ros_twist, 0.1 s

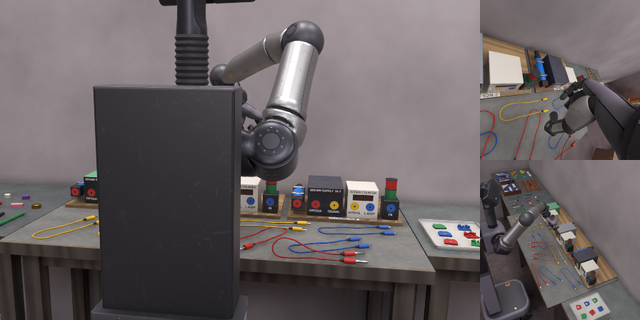R 481 -61 257, -2 3 -100, 59 -81 -3, 18, tips 14 18 91, 14 61 91, 5 37 63, -9 34 56. Base. Camera -902 -233 469, 97 14 -19, 14 -99 1

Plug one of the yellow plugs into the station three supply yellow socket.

twist: {linear: {x: 0.037, y: -0.121, z: -0.151}, angular: {x: -0.01, y: -0.03, z: -1.83}}
gripper: {position: 0.019}
thumb: {thumb_x: -0.007, thumb_y: -0.027, thumb_z: 0.009}
index: {index_x: 0.002, index_y: -0.024, index_z: 0.010}
middle: {middle_x: 0.000, middle_y: 0.000, middle_z: 0.000}
ring: {ring_x: 0.010, ring_y: 0.000, ring_z: 0.001}
cmd_vel: {linear: {x: 0.000, y: 0.000}, angular: {z: 0.00}}
